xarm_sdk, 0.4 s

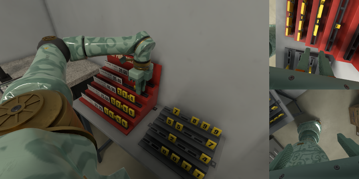R 313 -153 427, 0 0 -100, 0 -100 0, 110. L 402 445 180, 0 1 -100, 96 29 0, 22. Base. Head 56 38. Camera 119 72 553, 44 65 -62, 83 -56 0
right.set_servo_cartesian([312.5, -152.9, 427.0, 180.0, 0.1, 0.0])
right.set_gripper_position(850)
left.set_servo_cartesian([402.1, 444.8, 180.1, 179.8, -0.5, 107.0])
left.set_gripper_position(169)
base.move(0.0, 0.0, 0.0)
head.move(56.1, 38.3)

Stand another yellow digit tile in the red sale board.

right.set_servo_cartesian([313.0, -153.1, 426.8, 180.0, 0.1, 0.0])
left.set_servo_cartesian([439.2, 359.6, 175.7, 179.9, -0.4, 107.0])
base.move(0.0, -0.1, 0.0)
head.move(56.0, 38.3)
